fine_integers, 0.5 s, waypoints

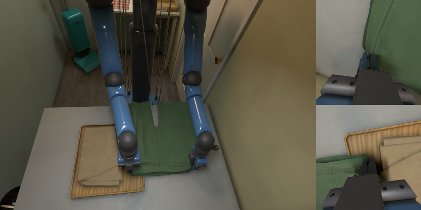R 669 -126 67, 24 0 -97, 0 -100 0, 5. L 679 207 25, 24 0 -97, -97 1 -24, 10. Base. Camera 891 -112 937, -55 16 -82, 13 99 10
66860,-12608,6663,31160,-44,3774,460,67887,20693,2529,-20888,20999,-2542,954,0,0,0

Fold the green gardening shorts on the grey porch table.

66853,-12592,6674,31154,-59,3778,133,67965,20692,2477,-20889,21005,-2526,977,-5,-3,-1
